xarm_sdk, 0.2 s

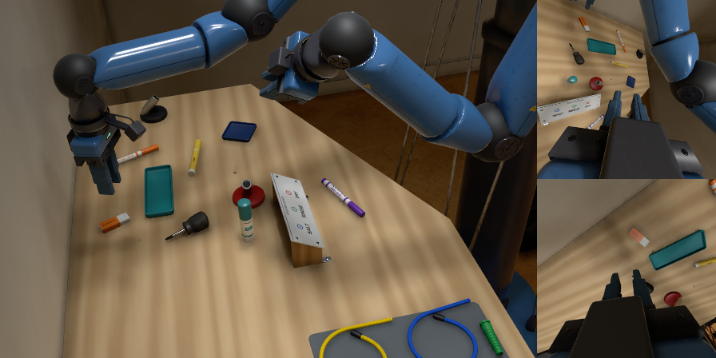R 687 -295 954, 0 0 -100, -73 -69 0, 24. L 428 -122 1129, 4 -77 -63, -62 -52 59, 20. Base. Camera 958 630 1681, -43 -64 -63, -79 60 -7
right.set_servo_cartesian([686.8, -294.7, 954.0, -179.9, 0.2, -46.7])
right.set_gripper_position(215)
left.set_servo_cartesian([427.6, -121.7, 1129.4, 137.0, -29.8, -24.9])
left.set_gripper_position(182)
base.move(0.0, 0.0, 0.0)

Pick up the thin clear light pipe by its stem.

right.set_servo_cartesian([687.1, -294.7, 934.6, -179.8, 0.1, -46.7])
left.set_servo_cartesian([426.5, -121.7, 1110.1, 137.0, -29.8, -24.9])
base.move(0.1, -0.1, 0.0)
